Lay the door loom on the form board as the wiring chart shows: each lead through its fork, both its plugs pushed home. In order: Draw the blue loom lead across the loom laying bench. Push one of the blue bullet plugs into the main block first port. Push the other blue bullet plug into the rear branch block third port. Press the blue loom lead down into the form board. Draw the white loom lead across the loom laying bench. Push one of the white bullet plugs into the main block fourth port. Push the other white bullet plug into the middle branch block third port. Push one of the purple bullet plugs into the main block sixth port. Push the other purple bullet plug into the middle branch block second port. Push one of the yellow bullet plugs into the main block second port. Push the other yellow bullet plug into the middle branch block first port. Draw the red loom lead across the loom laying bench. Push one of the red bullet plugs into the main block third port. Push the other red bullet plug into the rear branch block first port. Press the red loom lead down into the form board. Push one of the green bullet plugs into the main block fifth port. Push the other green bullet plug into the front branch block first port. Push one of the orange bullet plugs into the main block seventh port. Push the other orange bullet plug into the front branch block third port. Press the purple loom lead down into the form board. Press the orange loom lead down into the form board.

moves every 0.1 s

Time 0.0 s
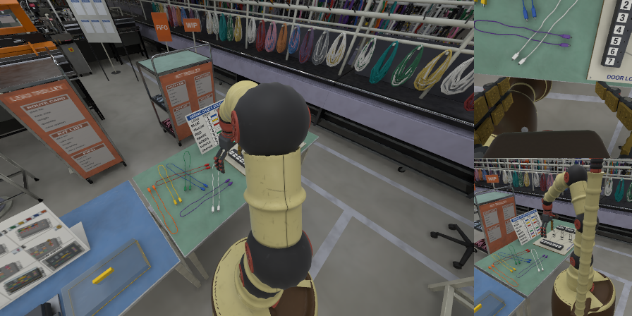C546 R494653393500600500563500578132e512532304 E448546

R500498498
E510503
E535510
E568519
E600528
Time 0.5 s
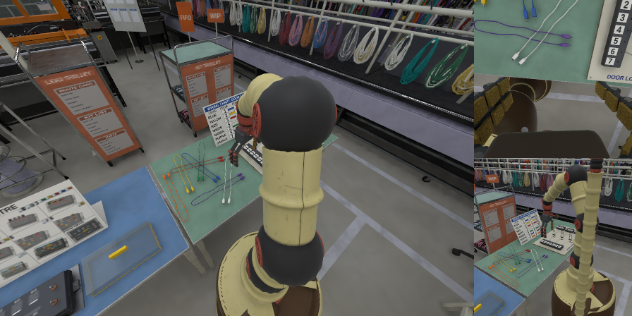C548 R511652393500600499571500570132e520532302 E454548

E617533
E616533
E596527
E562517
hold
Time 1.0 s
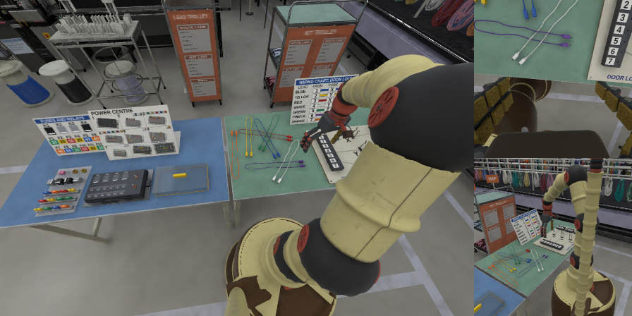C557 R591649367500600499597500524132e552529284 E485557

hold
hold
hold
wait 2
B500499500
B502491500
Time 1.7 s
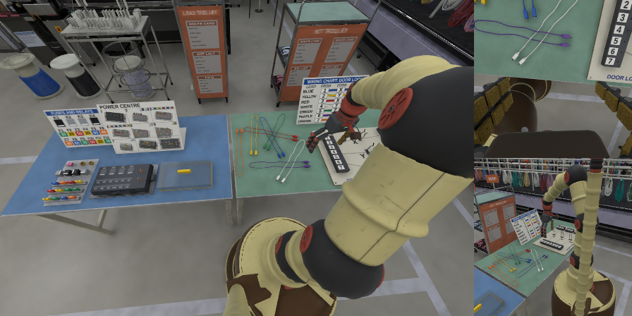C557 R596649363500600499598500520132e554529282 E487557

R500499499 B506477500
B509462501
B512451501
B513447501
B512449501
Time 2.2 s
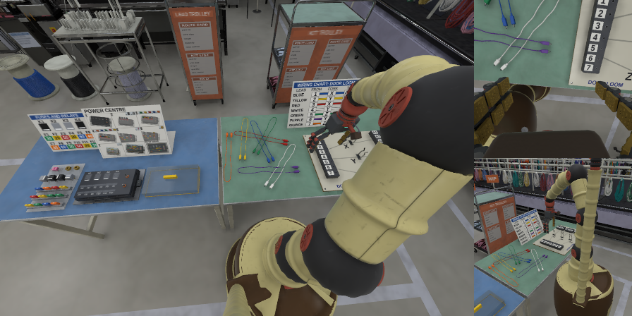C557 R597650364500600499598500520132e555530283 E487557

B510458501
B507472500
hold
hold
hold
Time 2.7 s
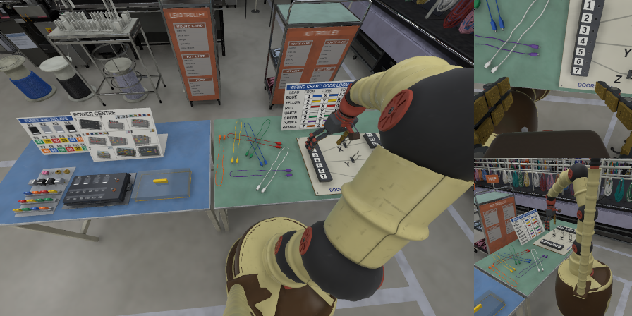C557 R595649363500600499598500520132e553529281 E487557

hold
hold
hold
hold
hold
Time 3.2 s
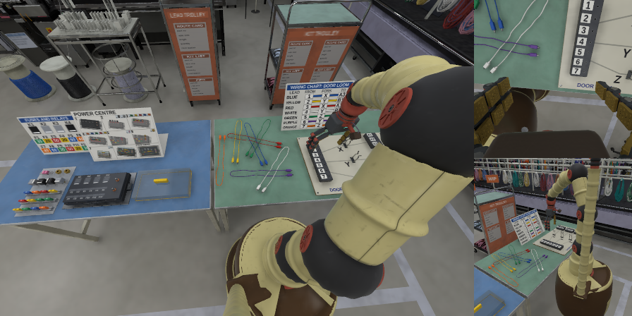C557 R596650363500600499598501520132e554529282 E487557

R494498504500503500460
R489499513500507500460
R482500525500512500460
R475501533500516500500
R471503538501519500460
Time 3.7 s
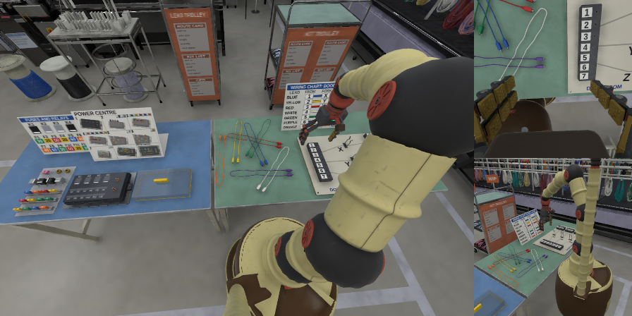C557 R588650375500600499600500501116e554531289 E487557

R470504540501520500460
R469505541501520500460
R469507542501520500460
R468509543501521501460
R467510544502521501460
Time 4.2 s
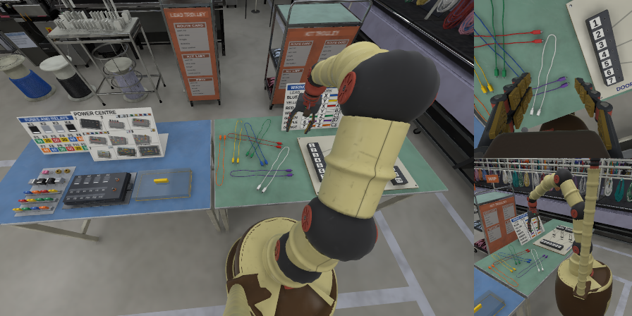C557 R573655397500600498594499465070e553537304 E487557

R466511545502521500460
R465512546501521500460
R465514548501521501460
R465516548502521501500
R466518546502520500500
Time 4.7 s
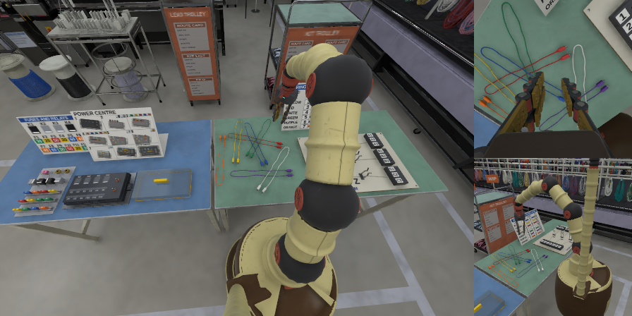C557 R556663421500600499574499433024e549548324 E487557

R467519544502519500500
R469522542501517501500
R471523540501516501500
R472525538502515500500
R473525537502514500500
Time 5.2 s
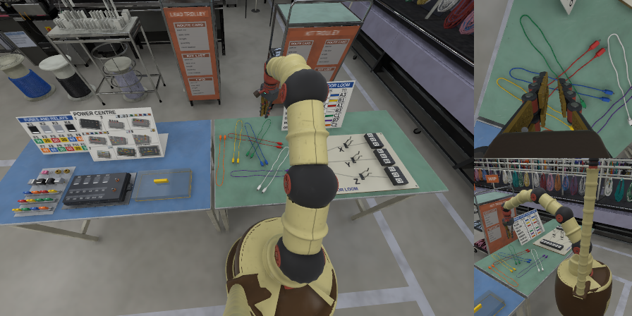C557 R541675442501600499552499414016e543565343 E487557

R475525534502514500500
R477525533502513501500
R478525531502512501500
R479526530501511500500
R480526528501510500500
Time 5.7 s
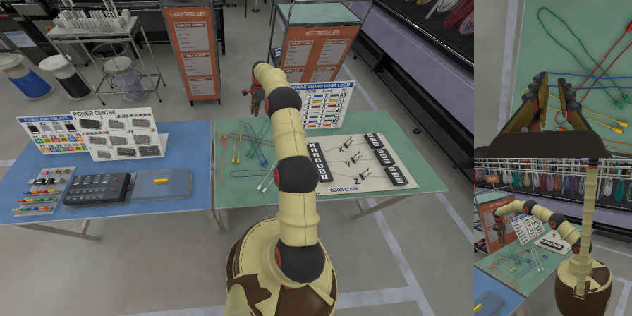C557 R530689459501600499532499405016e537587357 E487557

R481524526501509500500
R486518519502507501500
R491511511502505501500
R497503504
hold
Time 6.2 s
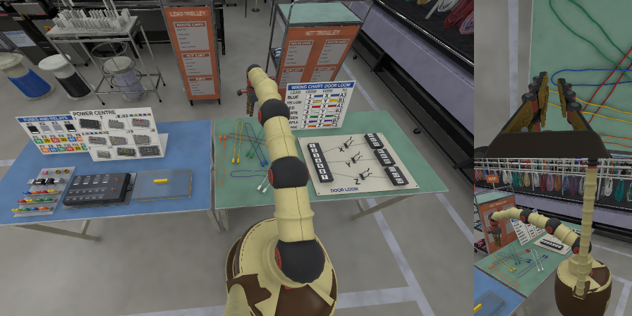C557 R525696467500600500523500403016e534604363 E487557

hold
hold
hold
hold
R501497497
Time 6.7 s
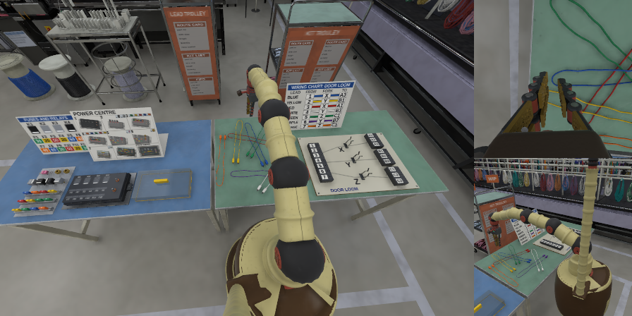C557 R525696467500600500523500403016e534604364 E487557

R501496496
hold
hold
hold
R498503498
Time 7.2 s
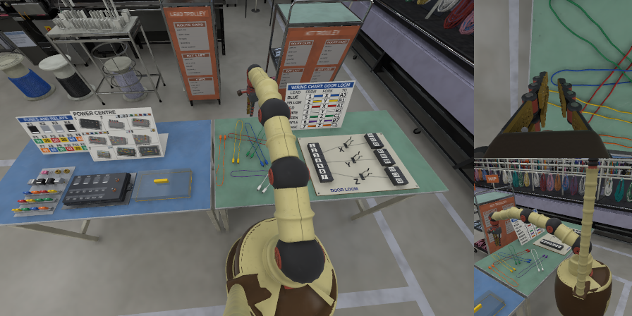C557 R525696467500600500523500403016e534603363 E487557

R495508497
R491516497
R488521498500500499500
R489525498
R492527497
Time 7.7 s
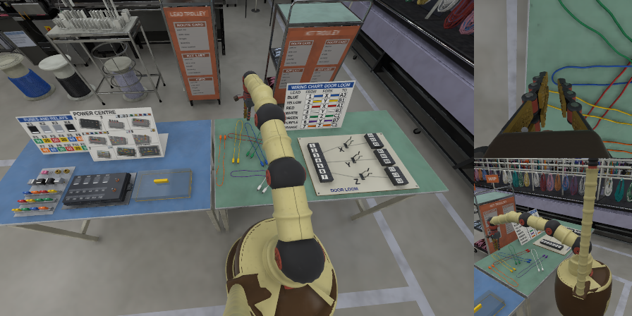C557 R520705467501600500523500403016e531609365 E487557

R496525497
R499522497
R501516498
R501512497
R501507498
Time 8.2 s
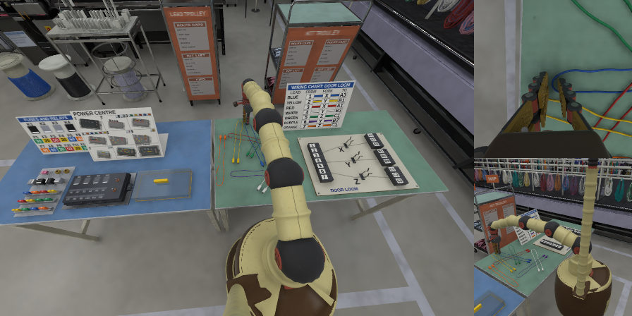C557 R519716467501600500523500403016e531616366 E487557

R500505498
hold
hold
R500504498500500500492
R500503498500500500492
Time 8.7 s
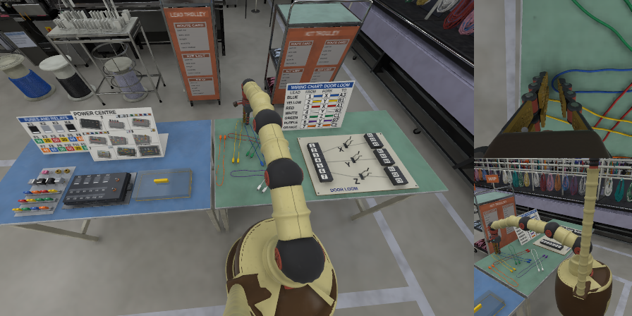C557 R519716468501600500523500403016e530617367 E487557

R500503498500500500492
hold
hold
R501503497500500500493
R501503496500500500491
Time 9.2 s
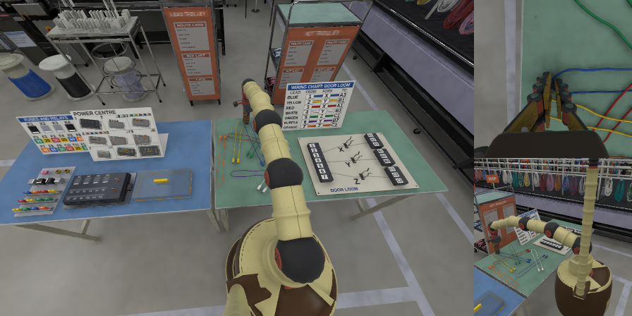C557 R519716468500600500523500403005e531618367 E487557

R501502496
hold
hold
R501497495
R502490493
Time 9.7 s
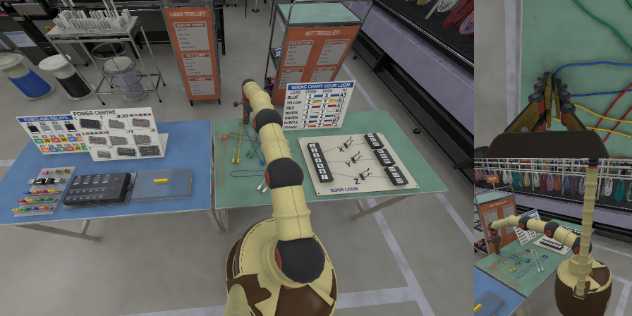C557 R519716467500600500523500403002e531617366 E487557

R503478488501498500500
R504464482501496500500
R505452474500492499500
R506445468499488498500
R507441463499485498500
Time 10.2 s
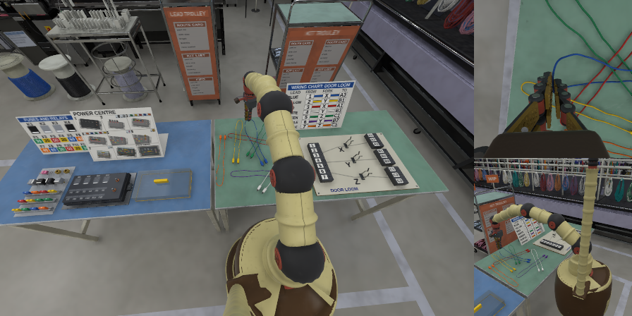C557 R521696455502600502536501407002e532591358 E487557

R508440460499483498500
R509438456500482498500
R510434452500480497500
R511430450500478497500
R511428451500477497500
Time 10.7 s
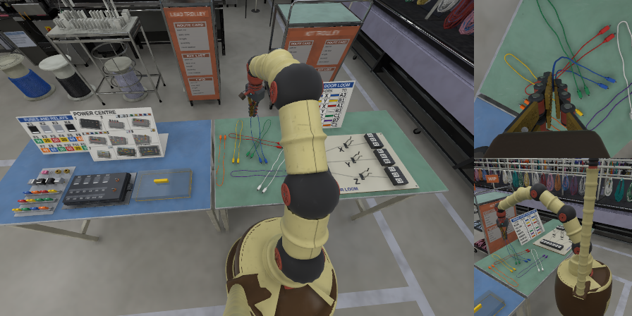C557 R526664432505600506566501425002e534557334 E487557

R510427457500477498500
R508427464500477498500
R507427472500477498500
R505427480500477498500
R503429488501477498500
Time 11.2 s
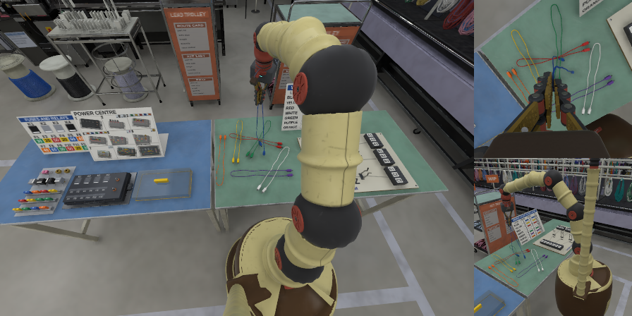C557 R528627418505599510590500457002e537537310 E487557

R502433494502477498500
R501440498502477499500
R501449499502478499500
R502461499502480499500
R502473499502483500500
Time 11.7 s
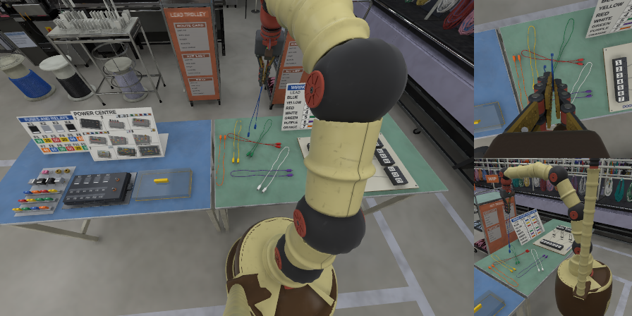C557 R529602417502599516600499494002e538532302 E487557

R501484499501486500500
R501492499501491500500
R501497499501495500500
hold
hold
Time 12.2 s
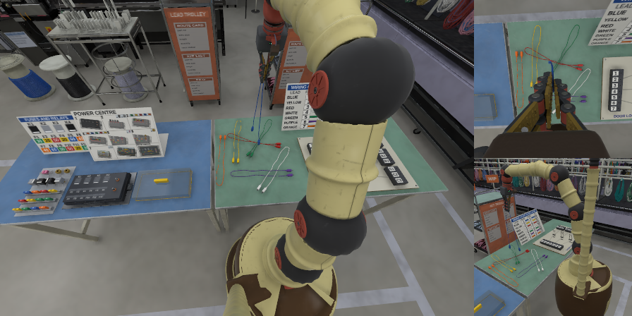C557 R529599417499599517600500506002e539531300 E487557

hold
hold
hold
hold
hold
